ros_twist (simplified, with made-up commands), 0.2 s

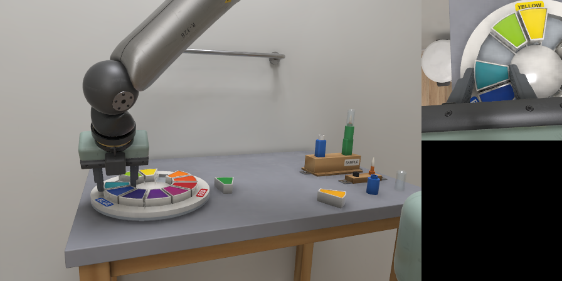R 503 461 816, 55 0 -83, 0 -100 0, 50. Camera -70 452 1009, 94 -30 -19, -30 -95 2

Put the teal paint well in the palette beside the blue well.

twist: {linear: {x: 0.000, y: 0.000, z: 0.000}, angular: {x: 0.00, y: 0.00, z: 0.00}}
gripper: {position: 0.064}
